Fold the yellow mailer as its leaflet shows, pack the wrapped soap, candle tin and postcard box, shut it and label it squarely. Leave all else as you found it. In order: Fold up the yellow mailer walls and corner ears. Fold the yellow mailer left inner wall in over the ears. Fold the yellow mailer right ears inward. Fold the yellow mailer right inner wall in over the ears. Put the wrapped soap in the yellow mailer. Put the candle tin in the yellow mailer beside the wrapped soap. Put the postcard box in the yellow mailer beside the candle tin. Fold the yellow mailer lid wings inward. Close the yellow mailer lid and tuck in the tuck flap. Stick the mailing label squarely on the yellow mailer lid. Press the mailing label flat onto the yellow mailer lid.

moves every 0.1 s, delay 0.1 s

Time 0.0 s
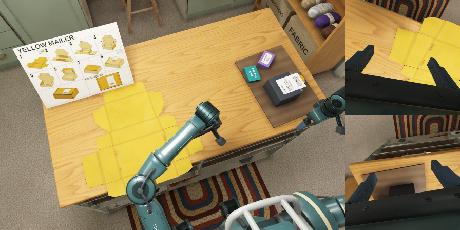C568 R639751344500600499409500459110e678694280 L529748330501600501409501459110e479709276

hold
R500498500 L500498500
R500493500e500493500 L500493500e500493500
R500486500e500485500 L500486500e500485500
R500480500e500480500 L500479500e500480500
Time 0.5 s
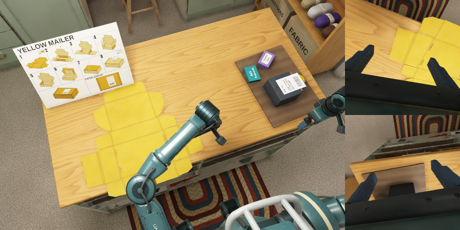C568 R639746344500600499409500459110e678690280 L529743331501600501409501459110e479705276

R500475500e500478500 L500475500e501477500
R500474500e499477500 L501474500e501476500
R500477500e500478500 L501477500e501478500
R500480500e500479500 L500480500e500479500
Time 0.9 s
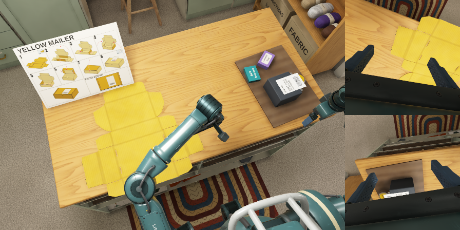C568 R639736344500600499409500459110e678681280 L529733330501600501409501459110e479695276

R500479500e500479500 L499479500e500479500
R500479500e500479500 L499479500e500479500
R500479500e500479500 L500479500e500479500
R500480500e500480500 L500480500e500480500
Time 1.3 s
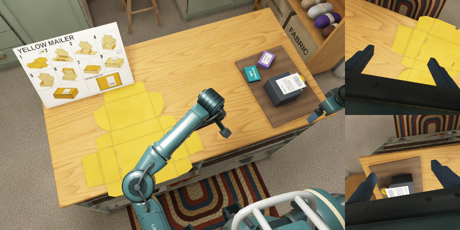C568 R639727344500600499409500459110e678671280 L529724330501600501409501459110e479686276

R500481500e500480500 L500481500e500481500
R500480500e500480500 L500481500e500480500
R500483500e501481500 L500483500e499481500
R500489500e501485501 L500489500e499486500
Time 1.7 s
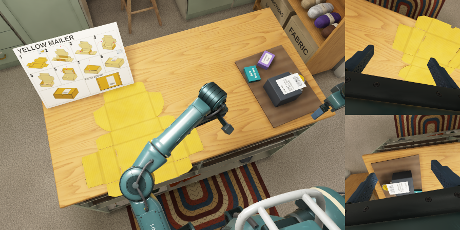C568 R639719344500600499409500459110e678663280 L529716330501600501409501459110e479678276

hold
hold
hold
hold
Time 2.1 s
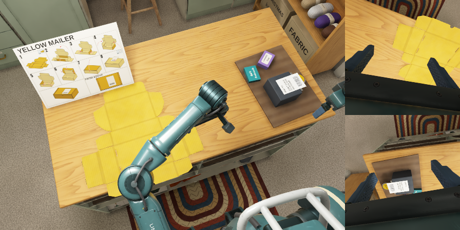C568 R639718344500600499409500459110e678661280 L529715331501600501409501459110e479676276

hold
hold
B500503499
B500508498
B500514497
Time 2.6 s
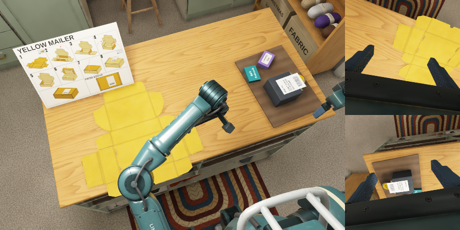C568 R639718344500600499409499459110e677661279 L529715330501600501409501459110e478676276

B500518496
B500522495
B500526493
B500529492
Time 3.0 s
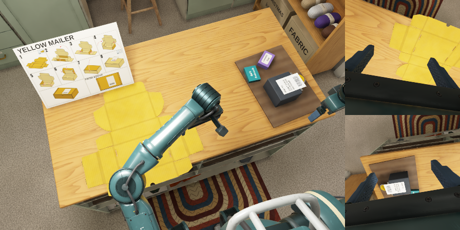C568 R632718339500600499408499460110e669661273 L523715327501600501408501461110e470676274

B500532492
B501534492
B501536492
B500537491
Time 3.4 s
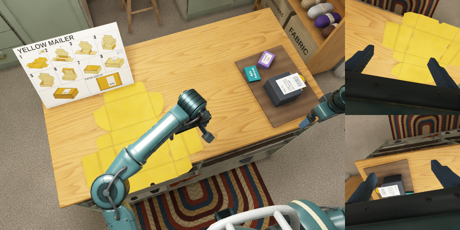C568 R621718331500600499407499463110e657661265 L511715322501600501407501463110e458676270

B500537491
B500536491
B500535491
B500533492
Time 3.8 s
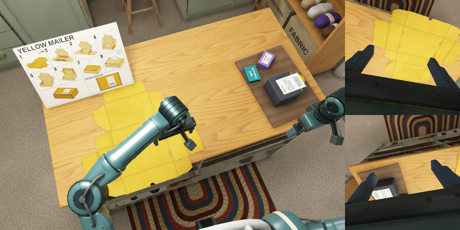C568 R609718323500600499406500465110e644661256 L499715317501600501406501466110e445676267

B501530493
B501527493
B500524494
B500520495
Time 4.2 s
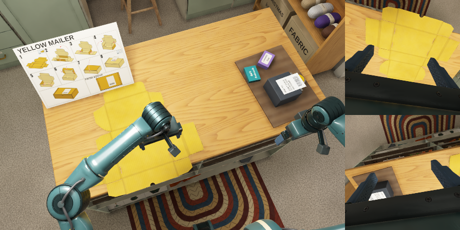C568 R601718318500600499406500467110e633661249 L490715314501600501405501468110e434676264

B500515496
B500510497
B500505499
hold
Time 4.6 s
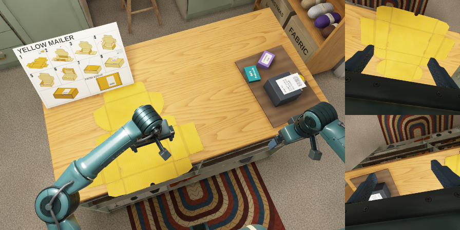C568 R596718315500600499405500468110e629661247 L486715312501600501405501469110e430676264

hold
hold
R500500501
R500500503502500500500
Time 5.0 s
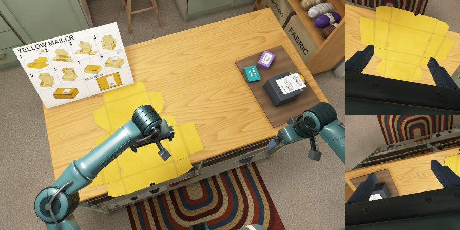C568 R597718315500600499405500468110e629661247 L486715312501600501405501468110e430676264

R501501507504499500500
R501502510506498500500
R501502514507498500500
R502502518509497500500e501502500
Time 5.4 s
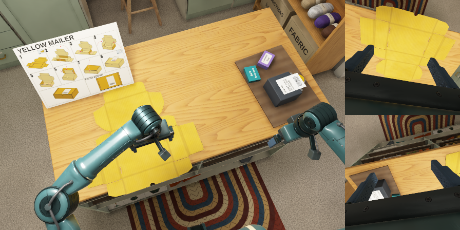C568 R597719319500600507406502466110e630663247 L486715312501600501405501468110e430676264

R502501522512496500500e501502499
R502500525513496499500e502503499
R501499527515495499500e503506500
R501497531517494499500e504508500
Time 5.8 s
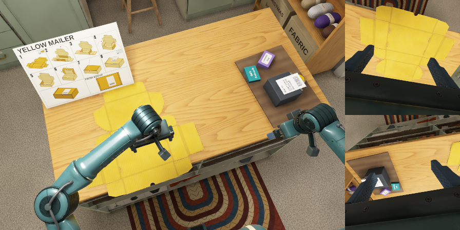C568 R597719330499596526408510461110e630664247 L486715312501600501405501468110e430676264

R500495533519492499500e504508500
R499492534520491498500e504508500
R498489535522490498500e504509500
R496485536523489497500e504510500
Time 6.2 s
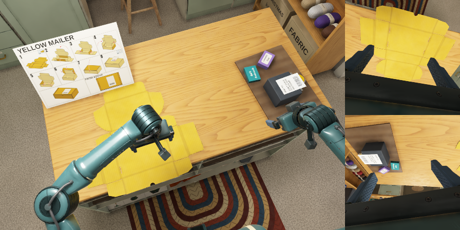C568 R597716345495585553414524454110e632668247 L486715312501600501405501468110e430676264

R494481536525488496500e504512501
R491477535526487496500e505513501
R489473533528485495500e505514502
R486471530530484493500
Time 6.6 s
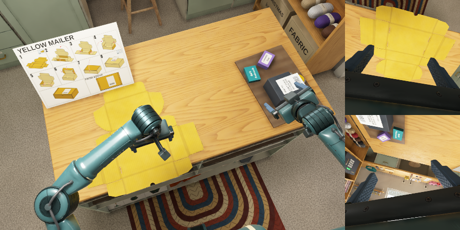C568 R593706360486559580426547452110e634674248 L486715312501600501405501469110e430676264

R483469527531483492500
R481469522531483491500
R481473516529484490500
R479478511528484489500
